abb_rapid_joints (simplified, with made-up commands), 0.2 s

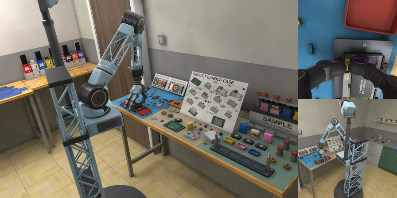R joints -15 43 32 121 -41 31 -117, 457 360 25, -6 -2 -100, -97 -23 6, 2, tips 0 -14 158, 30 115 164, 0 11 161, -30 115 164. Torso joints 555. Camera -138 -1312 851, 34 85 -41, 90 -42 -12
MoveAbsJ [-14.9,42.5,32.2,120.6,-40.6,31.2,-116.6], v10, fine, tool0;
g_MoveTo 1.6;
Set_thumb [0.0,-13.8,158.1];
Set_index [30.3,115.4,164.0];
Set_middle [0.0,11.1,160.7];
Set_ring [-30.3,115.4,164.0];
Set_torso [555.4];

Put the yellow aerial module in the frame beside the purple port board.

MoveAbsJ [-14.9,42.6,32.1,120.6,-40.6,31.2,-116.6], v10, fine, tool0;
g_MoveTo 0.8;
Set_thumb [0.0,-14.3,157.6];
